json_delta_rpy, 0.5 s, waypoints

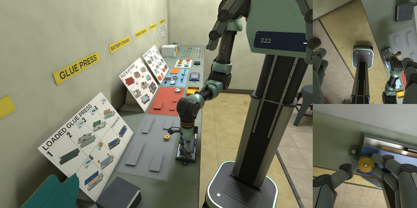R 434 -238 60, 0 0 -100, -75 -66 0, 20, tips 0 -19 146, 12 19 146, -12 18 146. L 624 -15 590, 0 0 -100, 0 -100 0, 126, tips 0 75 145, 12 -74 147, -12 -74 147. Base. Camera 953 44 663, -65 -56 -51, -63 78 -5

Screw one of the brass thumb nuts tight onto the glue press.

{"right": {"position": {"x": -0.2, "y": -0.8, "z": 0.6}, "rotation": {"roll": -0.4, "pitch": -0.1, "yaw": -29.7}, "grip": 0.24, "thumb": {"thumb_x": 0.0, "thumb_y": -5.6, "thumb_z": 0.5}, "index": {"index_x": 0.0, "index_y": 5.3, "index_z": 0.1}, "middle": {"middle_x": 0.0, "middle_y": 5.7, "middle_z": 0.3}}, "left": {"position": {"x": -1.0, "y": 0.0, "z": 0.5}}, "base": {"forward": -0.3, "left": 0.0, "turn_left": 0.0}}
